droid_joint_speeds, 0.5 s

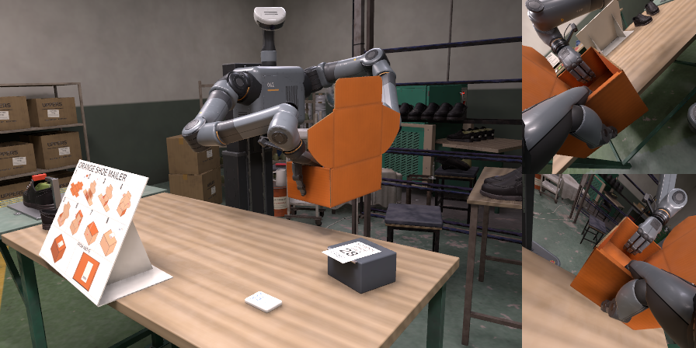R joints 22 54 -12 97 94 -90 -66, 524 -297 931, 0 1 -100, 0 100 1, 4, tips 17 37 123, 24 57 124, 6 58 124, -14 58 121. L joints 100 38 -123 85 -11 30 95, 527 -51 938, -1 1 -100, 4 100 1, 4, tips 17 -37 123, 24 -57 124, 6 -58 124, -14 -58 120. Torso joints 696. Base. Camera 1350 -1176 1239, -74 64 -21, 65 75 -4

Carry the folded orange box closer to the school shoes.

[0.01, 0.00, -0.01, 0.00, 0.00, 0.00, 0.00, 1.00, 0.000, 0.000, 0.000, 0.000, 0.000, 0.000, 0.000, 0.000, 0.000, 0.000, 0.000, 0.000, 0.00, 0.00, 0.00, -0.01, -0.01, -0.01, -0.01, 1.00, 0.000, 0.000, 0.000, 0.000, 0.000, 0.000, 0.000, 0.000, 0.000, 0.000, 0.000, 0.000, 0.000, -0.139, 0.020, -0.598]
